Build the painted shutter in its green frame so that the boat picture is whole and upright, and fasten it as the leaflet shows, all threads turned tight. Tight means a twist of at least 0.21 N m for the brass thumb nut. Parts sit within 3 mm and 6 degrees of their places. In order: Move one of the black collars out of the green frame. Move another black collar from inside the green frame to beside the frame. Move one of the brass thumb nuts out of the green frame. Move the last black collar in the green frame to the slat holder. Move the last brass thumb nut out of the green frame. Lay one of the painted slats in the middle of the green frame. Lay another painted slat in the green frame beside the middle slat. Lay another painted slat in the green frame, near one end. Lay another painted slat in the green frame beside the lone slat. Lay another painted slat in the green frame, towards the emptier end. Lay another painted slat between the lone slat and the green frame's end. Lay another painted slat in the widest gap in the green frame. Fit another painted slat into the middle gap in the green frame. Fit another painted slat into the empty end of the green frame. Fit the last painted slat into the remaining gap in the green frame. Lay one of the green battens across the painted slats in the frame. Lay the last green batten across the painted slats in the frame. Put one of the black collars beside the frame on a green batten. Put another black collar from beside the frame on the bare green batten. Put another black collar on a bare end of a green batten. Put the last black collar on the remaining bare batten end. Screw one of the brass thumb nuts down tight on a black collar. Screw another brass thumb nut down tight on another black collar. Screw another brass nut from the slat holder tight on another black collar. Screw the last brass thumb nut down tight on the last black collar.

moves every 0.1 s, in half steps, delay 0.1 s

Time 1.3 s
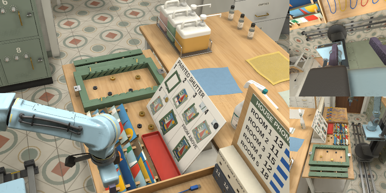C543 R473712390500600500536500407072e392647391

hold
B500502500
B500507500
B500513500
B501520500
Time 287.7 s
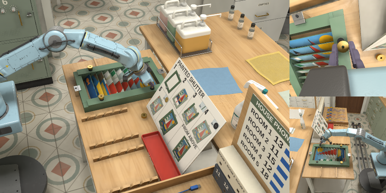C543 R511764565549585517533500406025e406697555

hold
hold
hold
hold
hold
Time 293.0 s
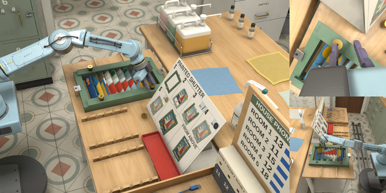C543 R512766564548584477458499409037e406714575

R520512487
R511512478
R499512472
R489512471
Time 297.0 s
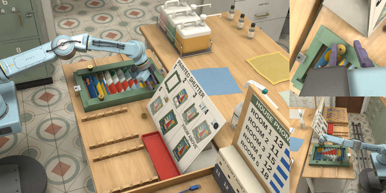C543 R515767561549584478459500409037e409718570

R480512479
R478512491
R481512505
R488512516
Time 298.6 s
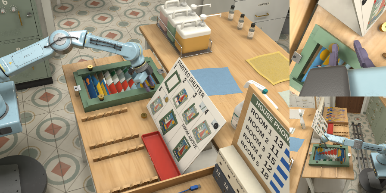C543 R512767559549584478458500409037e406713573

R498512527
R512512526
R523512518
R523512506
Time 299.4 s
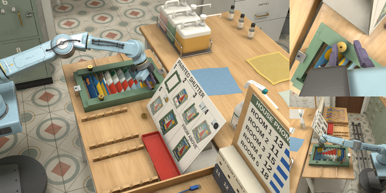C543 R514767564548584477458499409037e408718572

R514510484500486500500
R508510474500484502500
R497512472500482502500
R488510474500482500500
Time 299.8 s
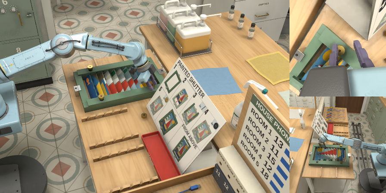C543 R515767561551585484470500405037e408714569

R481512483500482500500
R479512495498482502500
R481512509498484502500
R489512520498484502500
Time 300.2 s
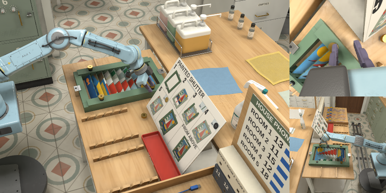C543 R512767560553584490483500401037e405705569

R499512529500482502500
R511512529500482502500
R520512521500482502500
R523512506500482502500
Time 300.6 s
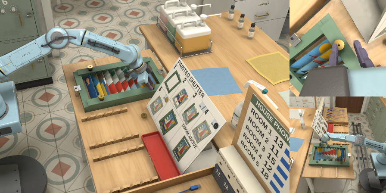C543 R513767564554584496494499400037e405705568

R521512494500482502500
R517512481500482500500
R510510472500482500500
R499510470500482500500e504486473
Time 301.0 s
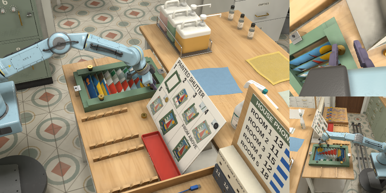C543 R516767564553584504508499400037e408707562

R489510471500482500500e498478478
R481510483498482502500
R477510496498482502500
R480510511498482502500
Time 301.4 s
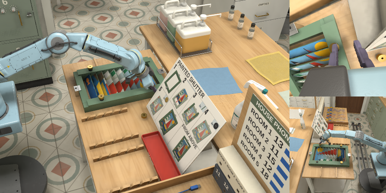C543 R513767560552584512524499403037e408701556

R486510525498484502500
R497510529500490502500
R505510532
R503504530
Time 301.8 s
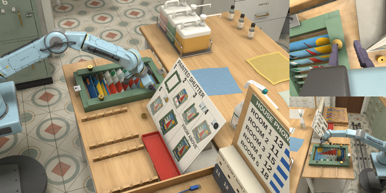C543 R512767564551584516531499405037e408701557

R496498523
R493500517
R495504509
R500512502
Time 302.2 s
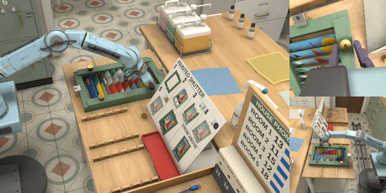C543 R511767568551585516531499405037e407700559

R502516500
R501512494
R502506489
hold
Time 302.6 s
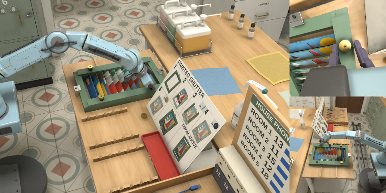C543 R511770567551585516531499405037e407701558

hold
R500502500500500500463
hold
hold
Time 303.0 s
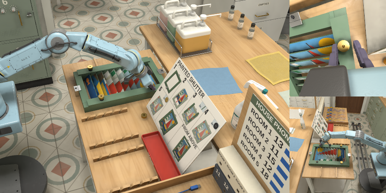C543 R512770566551585516531500405028e408701558

hold
hold
hold
hold
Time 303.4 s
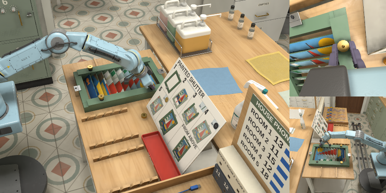C543 R512770566551585516531499405026e408701558

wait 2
R502500500500516500500
R504500499500532502500
R504500499500536500500
R504500499500536500500
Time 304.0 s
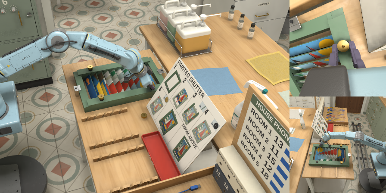C543 R512770566552585509517500401026e407704563

R504500499500538500500
R504500499500536500500
R504500499500524500500
hold
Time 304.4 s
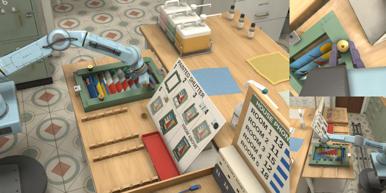C543 R513770566553585496493500400025e406708570

hold
R502500500500514500500
R504500499500526500500
R504500499500532500500
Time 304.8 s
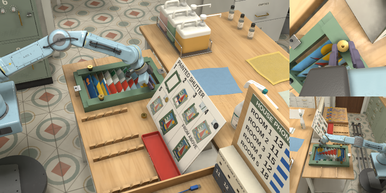C543 R513770566552585493487500401025e406710571

R504500499500532500500
R504500499500532498500
R504500497500530498500
R504500497500522500500
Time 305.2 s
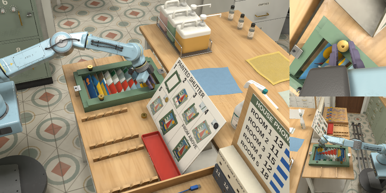C543 R514770566550585480465499406025e407718573

hold
hold
hold
R500500500500504500512
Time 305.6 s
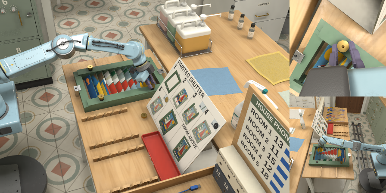C543 R514770566548585478459499409025e408719573

hold
hold
hold
R502492500
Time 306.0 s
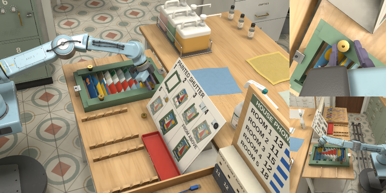C543 R514770566548585477458499409038e408720573

R503478504
R502474500
R503484491
R502500488
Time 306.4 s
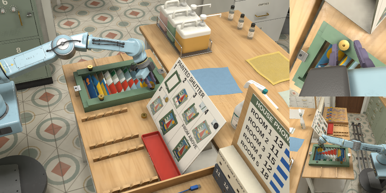C543 R515766565548585477458499409038e409719571

R499512492
R501514492502494500500
R508508487500488498500
R508510476500484500500
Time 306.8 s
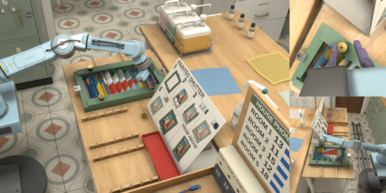C543 R515767564550584479462500407038e408717571

R503510471500482502500
R495510468498484502500
R486510476498484500500
R479510485498484500500e485464507
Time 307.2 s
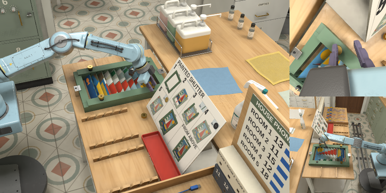C543 R514767560552584487475500403038e407710569

R478510502498482502500e485472509
R482510515499482504500
R490510528499482504500
R501510532498482502500
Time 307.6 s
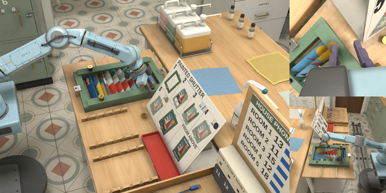C543 R511767560554584492488499401038e405705570

R513510530500482502500
R522512521502480502500
R525512506502480502500
R521510491500482502500
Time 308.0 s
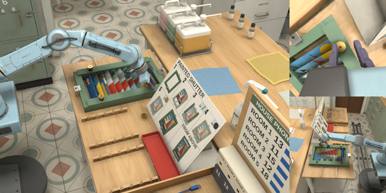C543 R514767564553585500502499400038e407707566

R517510477500482500500
R507510470500482500500
R497510470500484498500
R486510478500484500500
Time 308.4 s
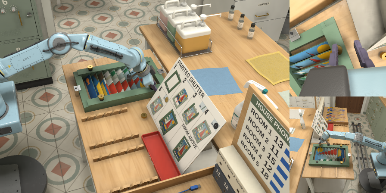C543 R515767562553585507514500401038e409706560

R478510489498484500500
R479510506498482500500
R481510519500482502500
R492510528501486504500
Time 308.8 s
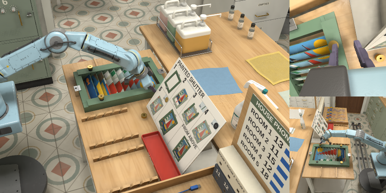C543 R512767560552584514528499404038e407699556

R503512532
R505508532
R499500529
R494498523
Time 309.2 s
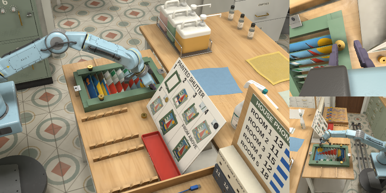C543 R512767566550585515531499405038e407701558

R494502513
R498508502
R500514500
R502514498
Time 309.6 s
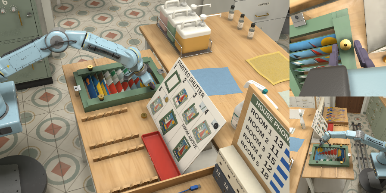C543 R511769567550585516531499405038e407701559

R503508491
R503504491
hold
hold
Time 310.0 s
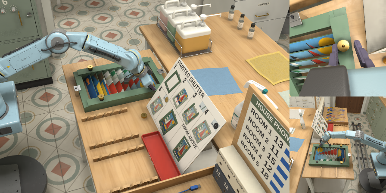C543 R511770566550585516531500405038e408702558

R500502500500500500463
hold
hold
hold
R500500500
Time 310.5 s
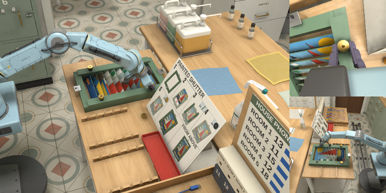C543 R511770566550585516531500405027e408702558

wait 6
R500500502
hold
hold
R500500502500516500500
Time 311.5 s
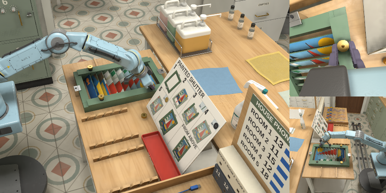C543 R511770566550585516531500405026e408702558

R502500502500532500500
R504500501500540500500
R504500501500540500500
R504500499500540500500
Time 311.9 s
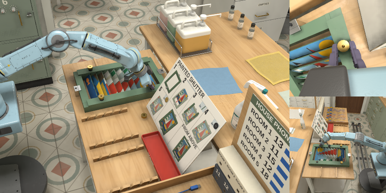C543 R512770566553585505511499401027e406705566

R504500499500538500500
R502500500500524500500
hold
hold
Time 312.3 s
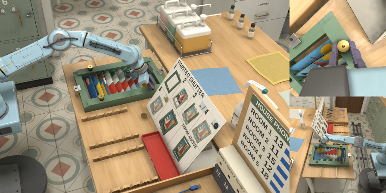C543 R513770566553585494491499400027e406709570

R502500500500518500500
R504500499500536500500
R504500497500542500500
R504500497500538500500
